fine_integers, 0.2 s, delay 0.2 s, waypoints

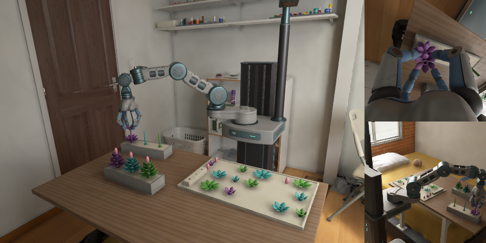R 478 -517 153, -1 0 -100, 31 95 0, 51, tips 0 -35 158, 35 0 157, 0 35 157, -37 0 157. Base. Camera 1450 539 601, -78 -55 -30, -57 82 -4
47826,-51650,15334,-4965,-30948,-8,5099,0,-3454,15757,3510,0,15712,0,3545,15699,-3662,0,15738,0,0,0

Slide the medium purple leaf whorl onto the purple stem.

47829,-51663,14719,-5200,-30943,-24,4827,0,-3341,15732,3273,0,15714,100,3451,15708,-3420,0,15733,16,0,-12
